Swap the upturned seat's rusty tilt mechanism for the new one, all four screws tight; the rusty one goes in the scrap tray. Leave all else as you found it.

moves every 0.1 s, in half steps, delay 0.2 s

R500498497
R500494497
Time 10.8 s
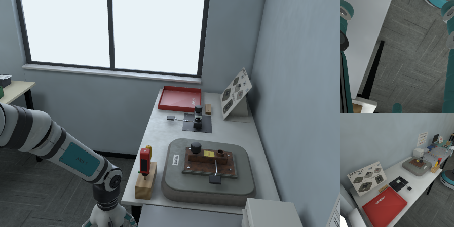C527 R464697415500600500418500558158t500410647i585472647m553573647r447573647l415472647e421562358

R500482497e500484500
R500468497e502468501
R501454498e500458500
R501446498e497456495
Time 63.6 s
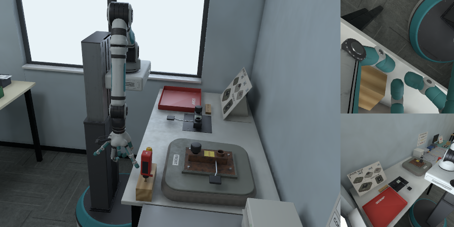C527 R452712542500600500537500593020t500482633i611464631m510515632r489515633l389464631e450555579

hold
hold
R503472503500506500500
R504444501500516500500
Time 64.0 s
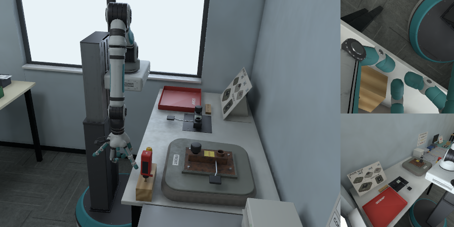C527 R451712541501600500537500593020t500482633i611464631m510515632r489515633l389464631e450555578

R514418502500526500500
R527406502500536500500
R544404501500544500500
R561410499501550498500
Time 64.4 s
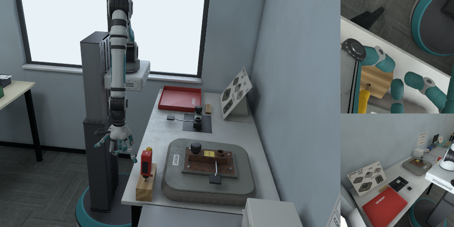C527 R453699541501600500550500587020t500482633i611465631m510515632r489515633l389464631e450547585

R578426498501554498500
R592442497501556498500
R602460497501558498500
R606476498500558497500
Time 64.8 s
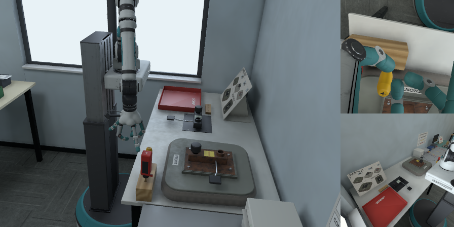C527 R467682541501600500579500562020t500482633i611465631m510515632r489515633l389464631e455537599

R608492497500558497500
R608504497501556498500
R608516497501552498500
R606524498500548497500
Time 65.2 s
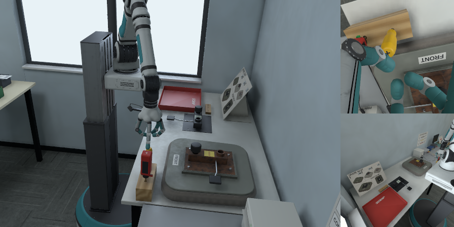C527 R490678540501600499597499523020t500482633i611465631m510515632r489515633l389464631e464537602

R602534497500540497500
R599544498498532499500
R593556498498518499500
R585564499
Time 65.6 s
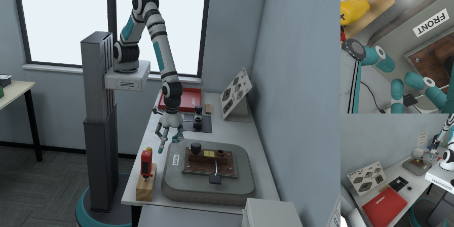C527 R513684539501600499600499491020t500482633i611465631m510515632r489515633l389464631e476543598

R572574498
R558580500500500497500
R534572500
R513556500
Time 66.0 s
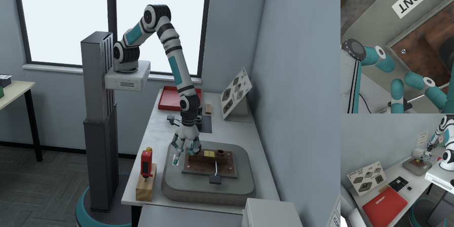C527 R531699539501600499599499486020t500482633i611465631m510515632r489515633l389464631e489556592

R503528503
R500508503
hold
R497498500500500500500
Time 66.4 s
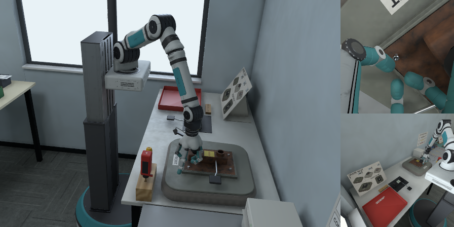C527 R534709539502600499599498486020t500482633i611465631m510515632r489515633l389464631e495565588

hold
hold
hold
hold
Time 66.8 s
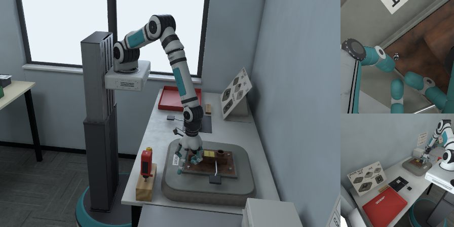C527 R534709539502600499599498486020t500482633i611465631m510515632r489515633l389464631e495565588

hold
R496496502
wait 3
R499520502502500501500
R497542500503500503500
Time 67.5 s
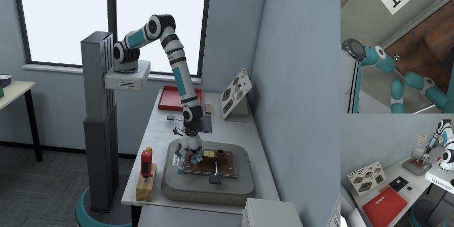C527 R534709539502600499599498486020t500482633i611465631m510515632r489515633l389464631e494565588

R497544500
R497532500
R497520503
R497514503
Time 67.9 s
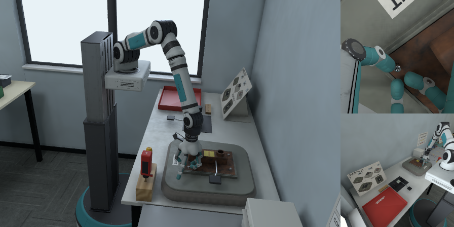C527 R534717538500600500599500486020t500482633i611465631m510515632r489515633l389464631e496570585

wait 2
Rt500501501i502499498m500499501r501499500l498499498
R499502502500500500500t500504501m498496501r503496500
hold
Rt500505500m497496500r503496500
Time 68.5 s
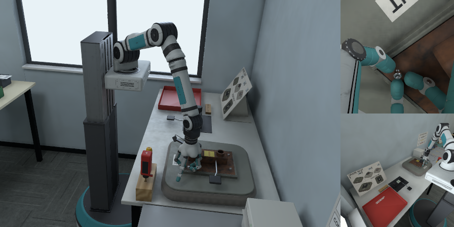C527 R534719539500600500599500486019t500482632i611464631m510515632r489514633l389464631e497573584

Rt500505500m497496500r503496500l499500499
Rt500505500m497496500r503496500
Rt500500499m499500500r500500499
Rt500500499i500499500m499500499r500500499l500501500
